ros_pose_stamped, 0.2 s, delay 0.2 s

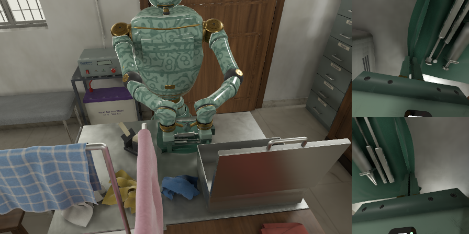R 590 -7 13, 0 1 -100, 100 2 0, 2. L 586 144 13, 1 0 -100, -100 -6 -1, 7. Base. Camera 1381 25 769, -81 0 -59, 3 100 -3
right_pose: {position: {x: 0.5902, y: -0.0069, z: 0.0133}, orientation: {x: -0.699, y: -0.715, z: -0.003, w: 0.000}}
right_gripper: {position: 0.0021}
left_pose: {position: {x: 0.5860, y: 0.1444, z: 0.0133}, orientation: {x: -0.727, y: 0.687, z: -0.003, w: 0.001}}
left_gripper: {position: 0.0068}
base: {forward: 0.0000, left: 0.0000, turn_left: 0.000}

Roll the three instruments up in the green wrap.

right_pose: {position: {x: 0.5872, y: -0.0077, z: 0.0172}, orientation: {x: -0.698, y: -0.716, z: -0.008, w: -0.007}}
right_gripper: {position: 0.0000}
left_pose: {position: {x: 0.5823, y: 0.1447, z: 0.0171}, orientation: {x: -0.727, y: 0.687, z: -0.006, w: 0.008}}
left_gripper: {position: 0.0063}
